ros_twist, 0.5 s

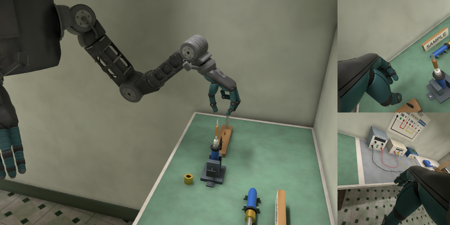R 605 -84 287, 0 0 -100, 100 0 0, 96, tips 15 -12 123, 21 106 124, 4 106 125, -13 107 122. L 506 555 188, 3 1 -100, -80 -60 -4, 30, tips 15 -24 124, 24 -69 126, 6 -70 126, -10 -40 66. Base. Camera 1217 -104 633, -76 48 -43, 53 85 0

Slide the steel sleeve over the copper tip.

right_twist: {linear: {x: 0.000, y: 0.000, z: 0.000}, angular: {x: 0.00, y: 0.00, z: 0.00}}
right_gripper: {position: 0.096}
right_thumb: {thumb_x: 0.000, thumb_y: 0.000, thumb_z: 0.000}
right_index: {index_x: 0.000, index_y: 0.000, index_z: 0.000}
right_middle: {middle_x: 0.000, middle_y: 0.000, middle_z: 0.000}
right_ring: {ring_x: 0.000, ring_y: 0.000, ring_z: 0.000}
left_twist: {linear: {x: -0.130, y: 0.152, z: -0.082}, angular: {x: -0.03, y: 0.03, z: 0.12}}
left_gripper: {position: 0.031}
left_thumb: {thumb_x: 0.000, thumb_y: 0.000, thumb_z: 0.000}
left_index: {index_x: 0.000, index_y: 0.000, index_z: 0.000}
left_middle: {middle_x: 0.000, middle_y: 0.000, middle_z: 0.000}
left_ring: {ring_x: 0.000, ring_y: 0.000, ring_z: 0.000}
cmd_vel: {linear: {x: 0.000, y: 0.000}, angular: {z: 0.000}}
